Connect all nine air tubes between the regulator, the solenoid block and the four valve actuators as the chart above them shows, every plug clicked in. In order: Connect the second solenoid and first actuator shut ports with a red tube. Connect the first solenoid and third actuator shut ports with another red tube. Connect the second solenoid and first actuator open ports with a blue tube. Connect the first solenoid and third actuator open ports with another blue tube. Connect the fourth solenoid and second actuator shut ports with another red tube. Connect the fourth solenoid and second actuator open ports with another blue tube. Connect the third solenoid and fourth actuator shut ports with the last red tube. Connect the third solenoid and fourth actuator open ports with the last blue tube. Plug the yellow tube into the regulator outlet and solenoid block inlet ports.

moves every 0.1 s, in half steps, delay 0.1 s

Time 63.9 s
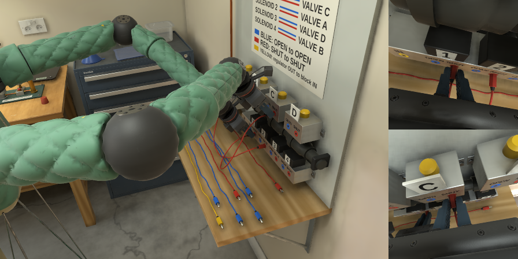C533 R550633474560578517528500404013e469567349 L541674506560577519529501404013e419582571

R496496501 L496496501
R496496501
hold
hold
R498496501500500500510 L498496501500500500510
hold
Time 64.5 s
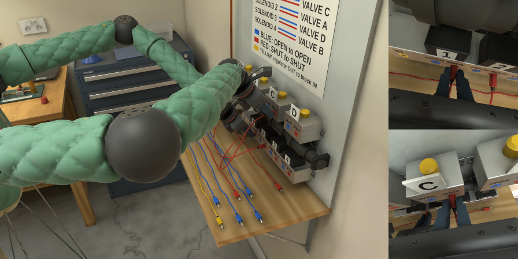C533 R550633474562577518528500404013e469567348 L541674506562577519529500404013e418582572

hold
hold
hold
hold
R486486497 L486486499e506500491
R471468493e498488500 L471468493e496488501
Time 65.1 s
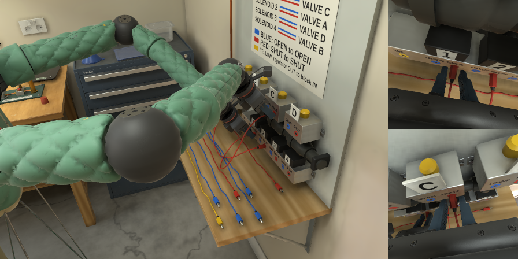C533 R550633474561577518528500404023e469567348 L541674506561577519529500404023e418581572

R457458480 L448444486500500498496e487472513
R453464462 L426426481e479462522
R458480449 L415420476e474458525
R464490442 L414418474e475456521
R467500437500502500500 L413420478500498502500e473456520
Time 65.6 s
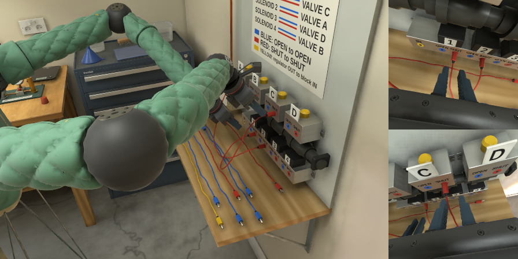C533 R541626465562576518528500404023e465562339 L525658501563576519529500404019e412571578

R466504433500506500500 L409420485500494502500e471456520
R464510426500516500500 L409432503500484502500e471462520
R462518417500528500500 L411448529500472500500e473470520
R465528420498536501500 L427470551500462500500e479486520
R472532428498540501500 L442490565500458502500e486500515
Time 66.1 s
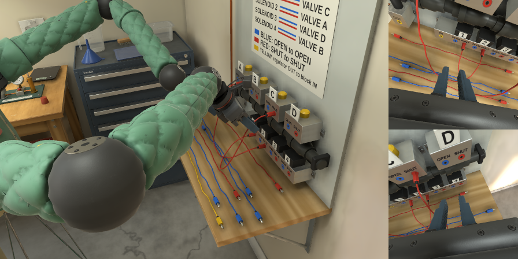C533 R532630446564576510514500401023e459564323 L503642502559576527541500409019e403558584

R476532437500542500500 L457504570500458502500e491508512
R479532440500544500500 L463512571500458502500e493514513
R479530442500542500500 L465510572500456500500e495516511
R479528442498542500500 L465510572500456500500e495518511
R481530442498542500500 L466512568502458500500e498520510
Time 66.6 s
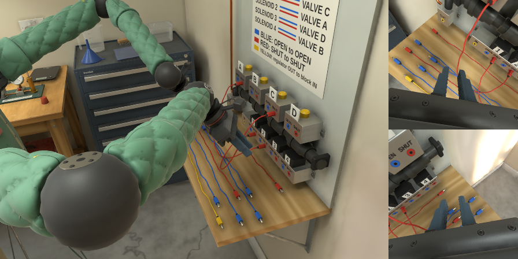C533 R527638429563577486478501402023e458566319 L493644520545576546572500430019e398558590

R483532449500542502500 L469516563502460500500e503522507
R486538454500542502500 L476522560500458500500e507528504
R491542459498542500500 L481528555500456500500e513530499
R497544469498542500500 L487536546500458500500e521534490
R501548478500542500500 L493540539500460500500e525538487
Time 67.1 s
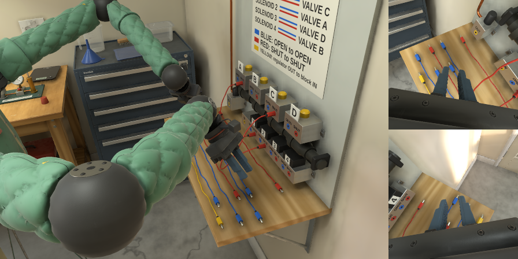C533 R524649417553577464444500417023e459571319 L487650535525576559592500461019e396562593

R506554485500542500500 L501546533500460500500e533544481
R511558490500542500500 L506552526500458500500
R515562497500542500500 L514562520500458500500
R518566502500540500500 L520566513500460500500
R519566506500538500500 L521566509500460500500e549562458
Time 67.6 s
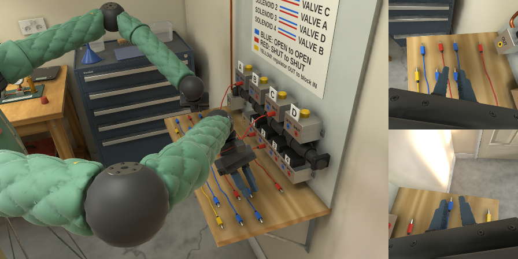C533 R527664414536577447418500443023e465579329 L489664542502577564600500497019e403572589

R521566507498538500500 L521566507500460500500e547562456
R519556508498534500500 L517556506500466498500e540562462
R513544507500528500500 L513546505500474498500e532556468
R507526504500518498500 L507528506500482500500e525536473
R501508502 Le517524481
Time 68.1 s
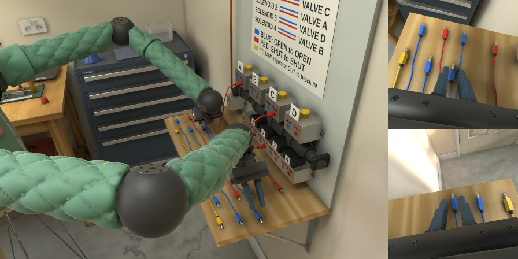C533 R532679415519577439405499470023e470590341 L495679543483576562596500526019e411585582

hold
hold
hold
hold
hold
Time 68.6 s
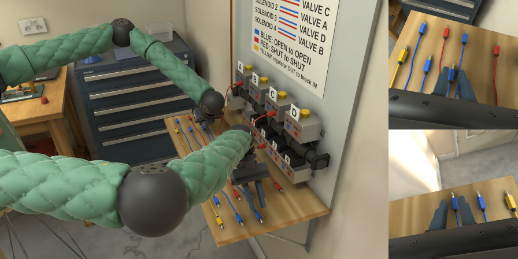C533 R533680415518576438404500471023e471591342 L495680543481576562596500528019e412586581

L498498500
R498496500
hold
hold
hold
R500504502 L498510501499500498500
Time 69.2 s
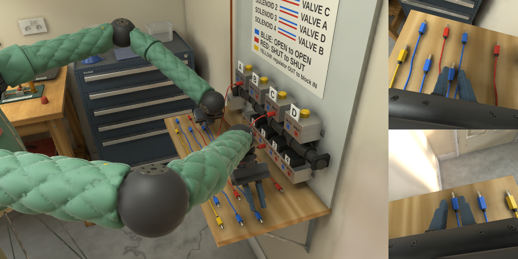C533 R533680415518577438404500471023e471591342 L495680543481576562596501528019e412586581

R500510502500502500500 L496522501
R498508501 L496526501
L498518501
R498502501 L492508498
R498510501 L486502497
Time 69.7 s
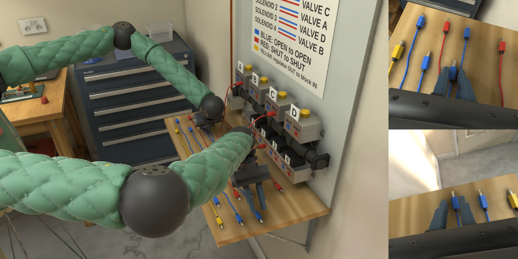C533 R533682415518577438404500472023e471592343 L495685543482577561596500528019e412589581

R498520501 L490502498
R498522501 L496508501e511514486
R498518501 L498510501e514512483
R498508501 L500506502e511514486
hold
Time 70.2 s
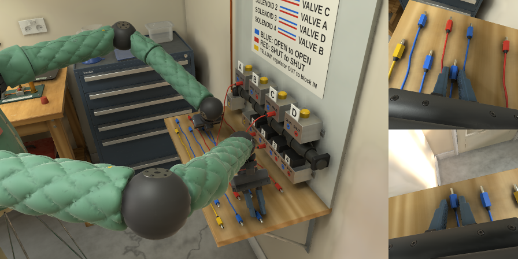C533 R533687416518577438404500472023e471595344 L493686543482577561596500528019e413589581

R498500501500500500476 L498504501500500498480
hold
hold
hold
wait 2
R496474501 L498478500
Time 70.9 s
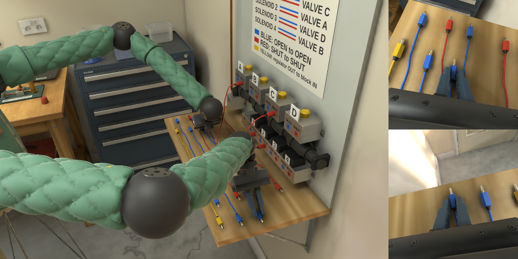C533 R533687416518576438404500472013e471595345 L493686543482576562596499528013e413590580

R493446503 L497448497
R488410506502498500500 L493412494498502500500e495464503
R480392506500494500500 L486392489500506500500e493450503
R470384503500482498500 L479386485500518500500e488442506
R462396504500472500500 L472396481500528500500e481444512
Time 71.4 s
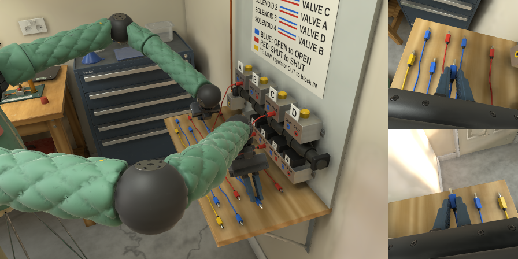C533 R531669416520577439405500469013e470587341 L492669541485577562597499525013e410581583

R458412505500466500500 L470414481500534500500e478450513
R458424511498462500500 L473424482500538500500e479454512
R462444522498462500500 L482440488501538502500
R467454537498460501500 L490444491500540502500
R472464551500460502500 L497454497500538500500
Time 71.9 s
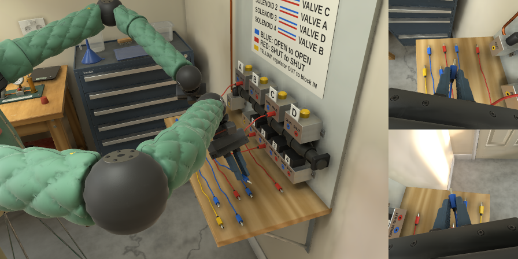C533 R521650420539577449420501440013e465575331 L486649536505577564600500493013e402566588

R473472562500460500500 L503456503500540498500
R475482570500460500500e509488531 L509464504500540500500e478482515
R478488579500460500500e513490540 L513466507500540500500e476484517
R481494582500460500500e514496544 L517472508500538500500e477490517
R482496586502460500500e516502545 L521472509500540500500e475496521
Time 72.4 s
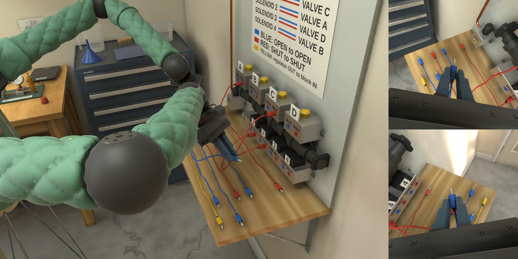C533 R515646436554577465446500416013e465570334 L489640537527576559591500459013e394559594

R484496587502460500500e516502545 L521474509500540500500e474500523
R484496587500460498500 L519474508500540498500e472500524
R483498584500460498500 L519472508500540498500e472502522
R481498584500460500500 L519472508500540500500e472506522
R483496584502460500500 L521472509498540500500e472508524
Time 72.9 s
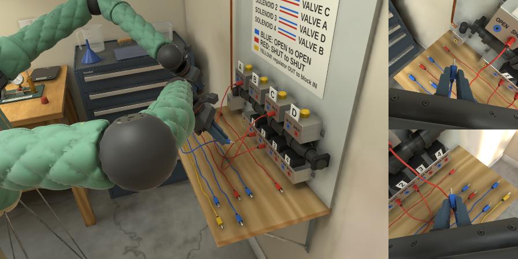C533 R512646459563576486478500402013e468568344 L494634539546576546571500430013e385556600

R484498585502460500500 L521474507498540500500e475508521
R492508586502460500500 L525476508500540500500
R503522583500460500500 L529482509500538500500
R526546572500466500500 L537490509500534498500
R546566558502472500500 L542500506500526498500
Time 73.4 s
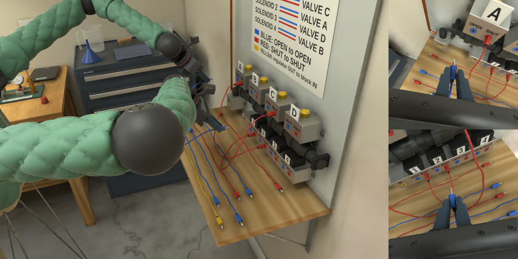C533 R510649481564577508513500401013e471569354 L501629542558577527543500410013e376557607

R561584539502480500500 L543510502500520500500e523516491
R566584524502488499500 L541514499500512500500e530512484
R567582513500492498500 L537514500500508498500
R563574513500494498500 L534514502500506498500
R555546513500496498500 L536508506500504500500
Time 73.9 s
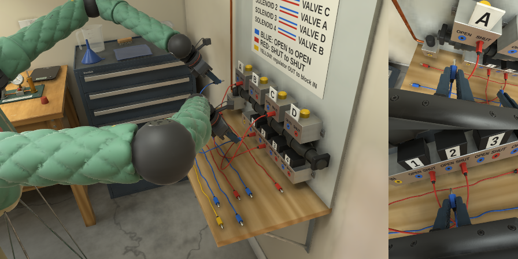C533 R526670490562577517527500404013e474582362 L512633543562576519530500405013e378560606

R545520510 L536500506
R528502504 L524496503
R511500498502500500500
hold
hold
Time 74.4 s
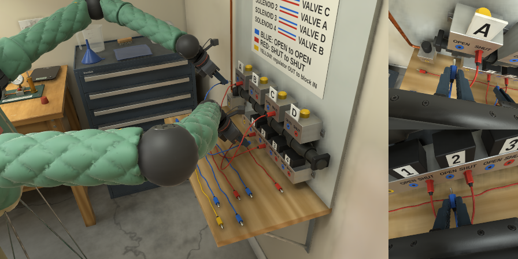C533 R534675492562576519528500404013e475587366 L518634544562576518529500404013e382562604

hold
hold
R499498496 L499498498500502500500
L499496496
hold
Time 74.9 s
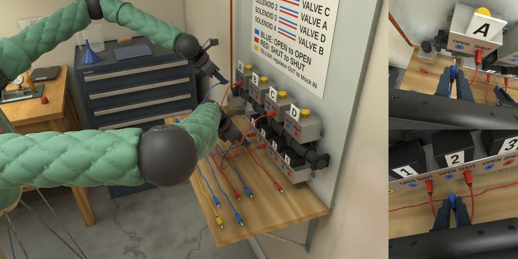C533 R534675492562577519528500404013e475587366 L518634544562576518528500404013e382562604

L499496496
hold
hold
hold
R510496500 L503494497
R522494503e503506523 L509492498500502500500
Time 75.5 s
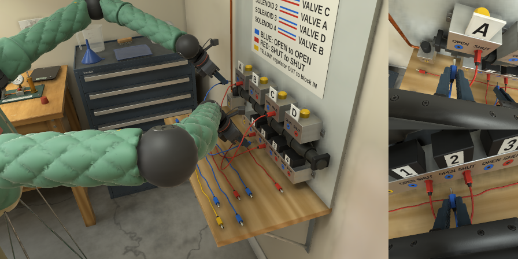C533 R534675492562577519528500404013e475587365 L519634544562576518528499404013e382562604

R528494504e503504530 L515490499
R524494503e502508525 L518490500500504500500e524504483
R518496502 L522492503e527502480
R514496501 L522494503e527506482
R510496500 L518496502e526512484
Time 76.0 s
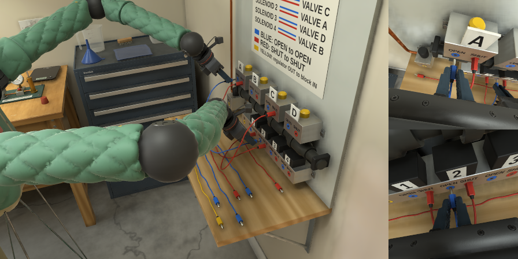C533 R541674493562577519528500404013e475586368 L523632545562577516526499403013e384561602

R508496500 L514496503e524516487
R506496499 L510496502
L508498502
L506496499
hold
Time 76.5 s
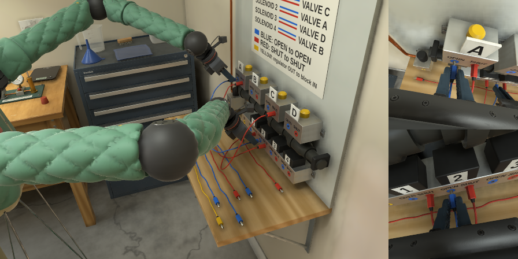C533 R542674494561577519529500404013e475586369 L526632546562577516526499403013e386562601

hold
hold
R508498502 L508496500
R516498504 L516496502
R521496505 L522496503
R525496506 L524496503
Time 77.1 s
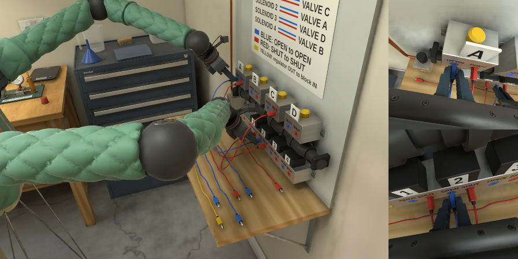C533 R543674494561577518528500404013e475587370 L528632546561577516526500404013e387562601

L522498503
L514496501
R506496499 L506496499
R499496498 L497496497
R497496497
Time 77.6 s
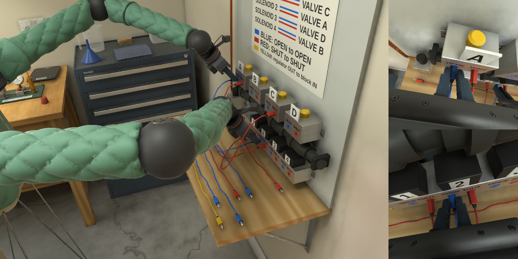C533 R544674495561577518528500404013e476587371 L529632547561578516526500404013e388563600

R497496497 L497496495500500498500
L497496495
hold
R497496497500500500510 L497496495500500500510
hold
hold
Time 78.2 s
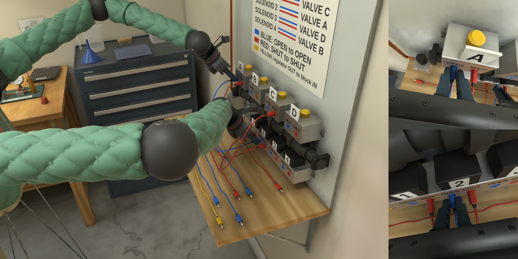C533 R544674495561577519528500404013e476587370 L529633547562577517527500404013e387562600

hold
R497494497 L495494497
R483478494 L483478494e503496497
R464460488500502500500 L465464490500498500500e494486501
R443438481500512498500 L453460489500488498500e494482499
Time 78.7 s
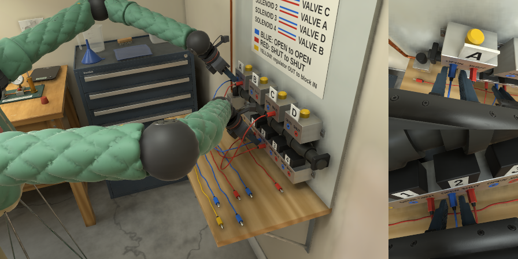C533 R543673494561577518528500404023e475586369 L528632546562577517526500404023e387561601

R428426475500524500500 L447472490500476500500e501486494
R420420475500534500500 L448484492500466500500e511490488
R420424475500540500500 L452494495500462500500e518494484
R422430474498540500500 L453502497500460500500e523496481
R429432471498540501500 L454502502501460502500
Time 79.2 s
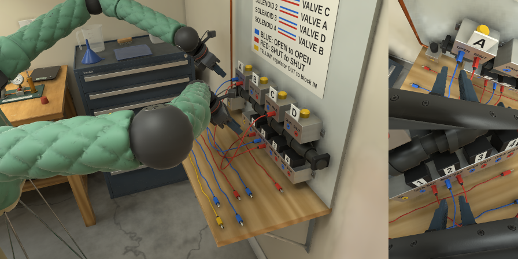C533 R525656489565576505507501400023e474575366 L515626545557577529546499411023e383556601

R437440461500540502500 L450506505501460502500
R447450447500542500500 L444512510502460500500
R462470432500542500500 L443520517500460500500e512508494
R478482419500542500500 L439528525500458500500e509512498
R495498408498542501500 L437536533500460500500e505520503
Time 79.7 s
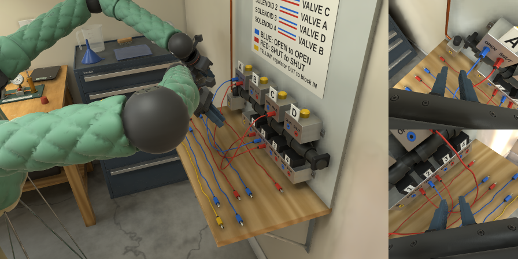C533 R511643478562576483473501404023e472567365 L502629547543577547574499433023e384554600

R506508397498542501500 L434544538501460502500e502526509
R512516394500540500500 L435546542501460502500e502528509
R515522393500540500500 L435550542500458500500e502532511
R516530403500540500500 L446554539500460500500
R521536421500540500500 L459558536500460500500
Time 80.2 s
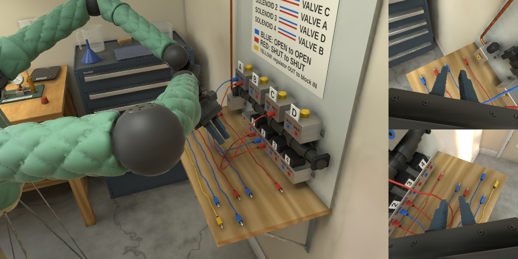C533 R512645453552577462441500419023e471570352 L486641557524577559593499464023e382558603

R527550438498542500500 L478568534502460500500
R533562456498540500500 L494576527501460502500e546552480
R536574478500540500500 L513584522500460502500e559554468
R539584493500540500500 L529586517500460500500e567562460
R540586503500538500500 L536588514500462500500e570568455
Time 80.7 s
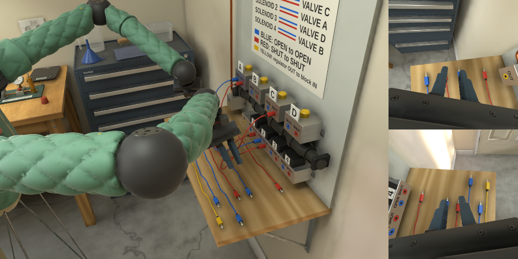C533 R520660439536576446417500445023e472580351 L482659566501577564600500498023e388569602

R537582509500534500500 L537582511500466500500
R531564509500526500500 L531564509500472498500
R519546506500520498500 L521546505500480498500
R510524502 L510522502
hold
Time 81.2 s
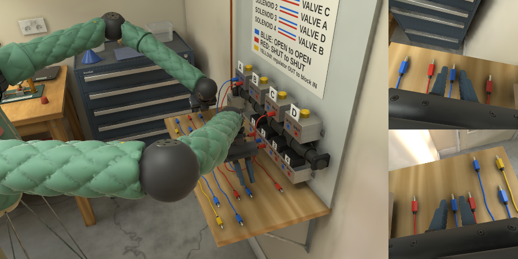C533 R529679441519576438405499470023e475593363 L491679569483577562597500526023e400583594

L497496497500500500500
hold
hold
R501512502 L501512502
R501526502502502500500 L503524505502498500500
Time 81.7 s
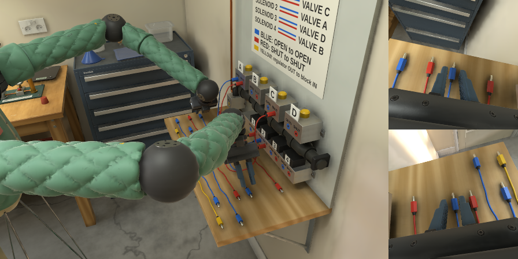C533 R529680441519576438404500471023e475594363 L491680569482577562596500527023e401584593

R500534502 L501530504e523526479
R500528500 L500526500
R498516500 L499516498
R497506497 L497506497
hold
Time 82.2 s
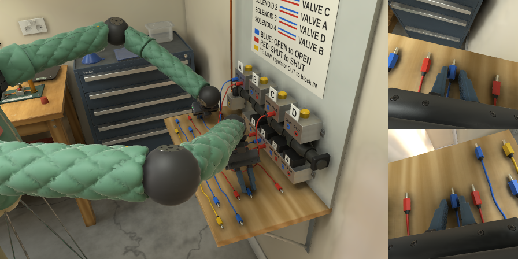C533 R530687442518577438404500472023e475598365 L492687570482576562596500528023e403587592

L498500500
R498502500500500502477 L498500500500500500476
hold
R499502498500500500500
hold
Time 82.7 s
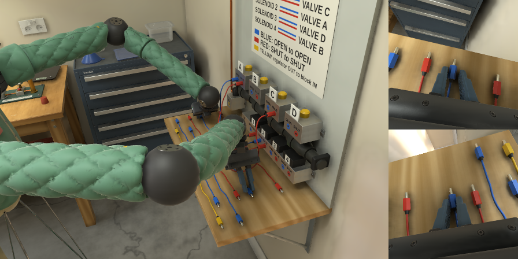C533 R530687442518577438404500472013e475598366 L492687569482576562596500528014e403588592

hold
hold
R496476499 L497474497
R494448501e502472509 L497446495
R489412504500496500500e501428515 L494410490500502500500
R481392504500492500500e498418508 L487392485500506500500
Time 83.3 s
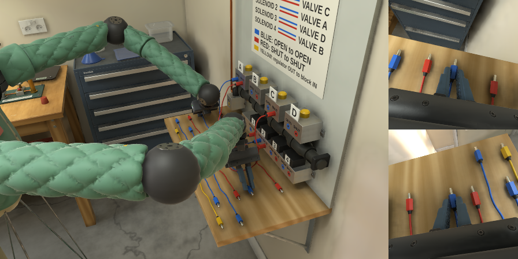C533 R530683442518577438404500472013e475595365 L492683569482576562596500528013e402585592

R467390501500482500500e494430490 L472392481500518500500
R458402496500472500500e490442473 L463402475500530500500
R452416495500464500500 L457416472500536500500
R453430497500462502500 L460432470500538500500e469462517
R461440501500462502500 L469446466500538502500e477468511
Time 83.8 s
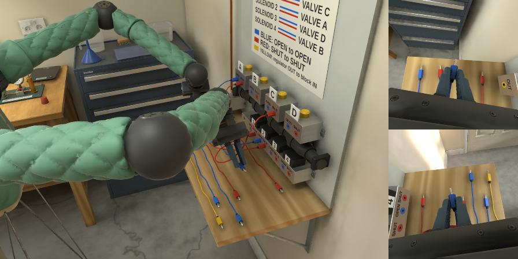C533 R521658442530577443411501454013e473574357 L485658564494576564600499510013e392570599

R472446506500462500500 L480454461500538502500e487472503
R482452508500460500500 L491464451500538502500
R489456514500460500500 L499470444500540500500
R496460518500460500500 L509478436500540500500
R501464521500460500500 L515484434500540500500e521492480
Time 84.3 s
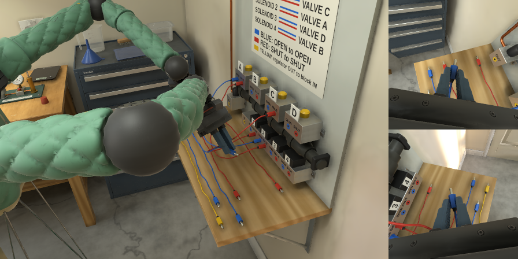C533 R515645444547577457432500426013e469565349 L481648553516577562597500475013e386562601

R507468522500462500500 L523490429500538500500e529494474
R513470524502462500500e497510485 L527494426500538500500e531498474
R515472526502460500500e498516481 L530496423500540500500e533504475
R516472526500460500500e498510483 L532496423500540500500e533504475
R516472528500460498500 L532498425498540500500e530506476
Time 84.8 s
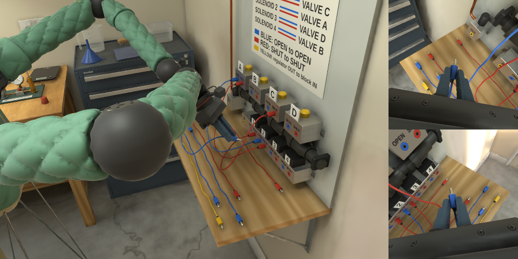C533 R517638450559577476462500408013e466562343 L487646535536576554583501444013e391559596

R516470528500460498500 L532498425498540500500e530508476
R514470528500460500500 L532498425500540498500e533510473
R516470530500460500500 L532500425500540498500e530512476
R519474535502460500500 L539510429498540500500e533518475
R522480540502460500500 L547522439498538500500e535528475
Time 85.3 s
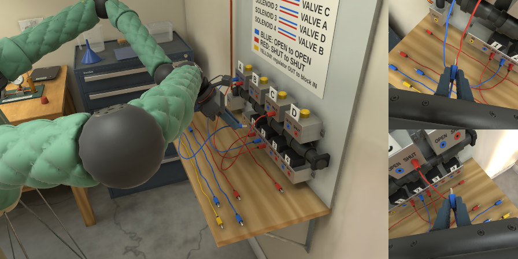C533 R522631458564577497496500400013e464561338 L496646516552576538558501418013e397559590

R525490551500466500500 L561546457500534500500e539540474
R526502557500472498500 L569568479500528500500e541554475
R527510562500480498500 L573582503498520500500e538566480
R524514557500488500500 L568584518498512500500e535572481
R520516554500492500500 L564582523499508498500e534568479
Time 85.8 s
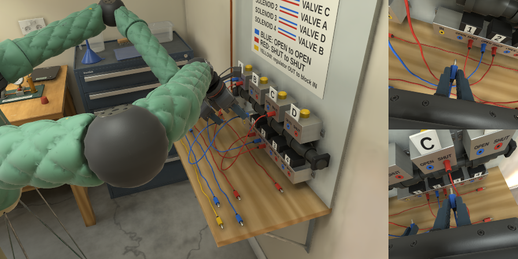C533 R529630470562577515523500403013e466562341 L512659507560577522534501406013e405567585

R520514548502492500500 L561572522500508498500
R527506535 L553548520
R530500521 L542520516
R521496509500500498500 L522500509
L507498504
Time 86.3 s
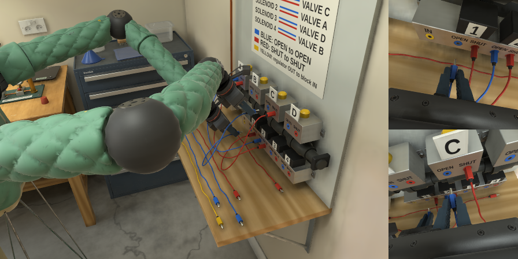C533 R536634481561577519528501404013e469565351 L527675511561577519529501404013e411578581

hold
hold
R498498501
L498498501
R497498503 L497498503
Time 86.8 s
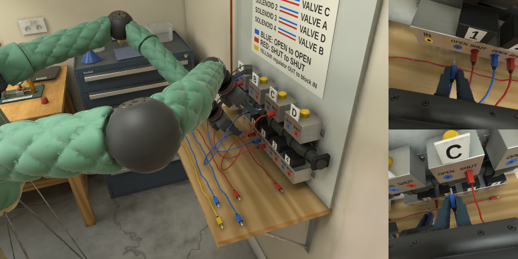C533 R537634481562577519528501404013e469565351 L528675512561577519529501404013e411579581

hold
R495496503 L495496503
hold
hold
L498498500
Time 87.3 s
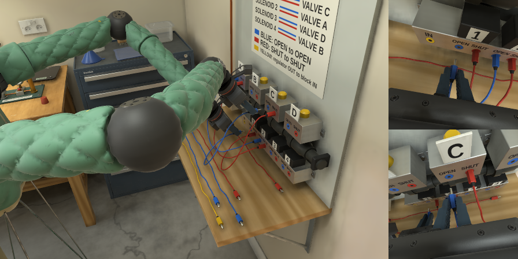C533 R537634482562577519528501404013e470565352 L528675512561577519529501404013e411579581

R506496501 L506496501
R518494504 L518490502e517506479
R523492505 L525488506e520506476
R523494505 L527492506e517510479
R519494505 L521496509
R515496506 L515496506
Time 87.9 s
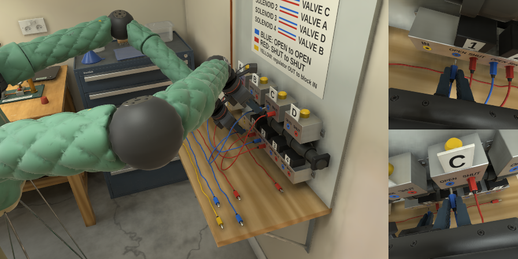C533 R542633483561577519529501404013e470565354 L533674513561577519529501404013e413578579

R511496505 L511496505
R507496504 L509496504
R507496504
L504498501
hold
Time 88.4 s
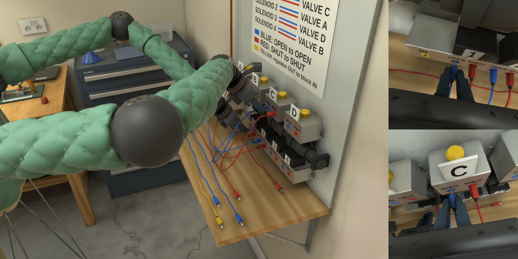C533 R545633484561577519528500404013e471566355 L536674514561577519529501404013e413579578

hold
hold
R505496503 L505496503
R513496505 L513496505
R519496506 L521496507
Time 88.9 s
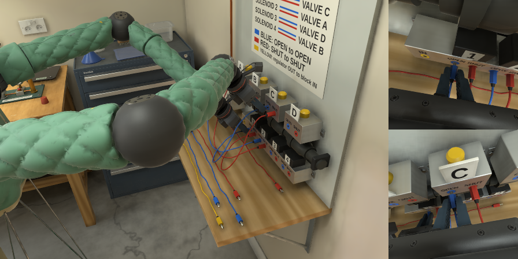C533 R546633484561577519528500404013e471566356 L537674515561577519529501404013e414579578

R525498508 L525498508
L523498507
L515496506
R506498501 L507496504e506504491
R498498500 L498496500
